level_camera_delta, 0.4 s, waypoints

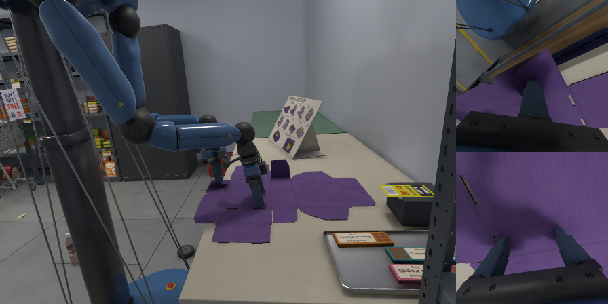R 71 405 813, 18 98 -3, 15 0 99, 80. L -74 395 969, 9 98 -19, 76 5 64, 0. Base. Camera 1222, -3 28 96, 100 9 0

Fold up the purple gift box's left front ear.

R499513500500501500500 L502502500500502501500 B500500500
